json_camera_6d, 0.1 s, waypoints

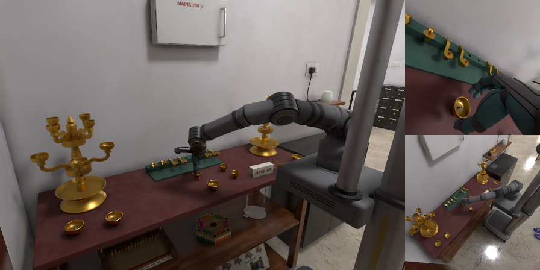R -26 151 1031, -1 95 32, 8 -31 95, 51, tips 13 7 104, 20 71 105, 5 71 105. Base. Camera 523, 1 -95 -32
{"arm": {"position": [-0.026, 0.151, 1.031], "rotation": [-0.997, -0.033, 0.077, 0.083, -0.314, 0.946], "gripper": 0.051, "thumb": [0.013, 0.007, 0.104], "index": [0.020, 0.071, 0.105], "middle": [0.005, 0.071, 0.105]}, "base": [0.000, 0.000, 0.000]}

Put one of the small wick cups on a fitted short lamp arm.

{"arm": {"position": [-0.026, 0.152, 1.031], "rotation": [-0.997, -0.030, 0.074, 0.080, -0.314, 0.946], "gripper": 0.051, "thumb": [0.013, 0.007, 0.104], "index": [0.020, 0.071, 0.105], "middle": [0.005, 0.071, 0.105]}, "base": [0.000, -0.001, 0.000]}
